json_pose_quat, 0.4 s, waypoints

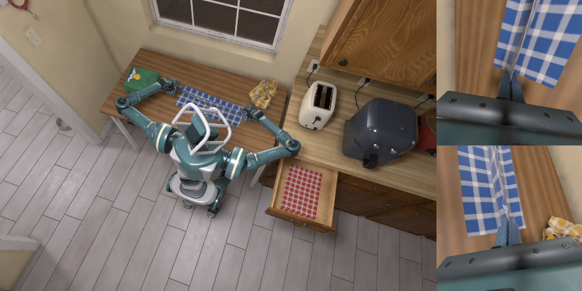R 506 -111 889, 42 58 -70, 86 -1 51, 2. L 515 377 887, 53 -15 -84, -85 0 -53, 2. Base. Camera -411 -260 2278, 40 14 -91, 36 -93 2
{"right": {"position": [0.506, -0.111, 0.889], "rotation": [0.027, -0.594, -0.704, -0.388], "gripper": 0.002}, "left": {"position": [0.515, 0.377, 0.887], "rotation": [0.144, -0.663, 0.691, -0.249], "gripper": 0.002}, "base": [0.000, 0.000, 0.000]}

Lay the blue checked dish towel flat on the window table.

{"right": {"position": [0.483, -0.109, 0.868], "rotation": [-0.017, -0.586, -0.702, -0.405], "gripper": 0.001}, "left": {"position": [0.495, 0.378, 0.868], "rotation": [0.175, -0.652, 0.684, -0.276], "gripper": 0.000}, "base": [0.000, 0.000, -0.001]}
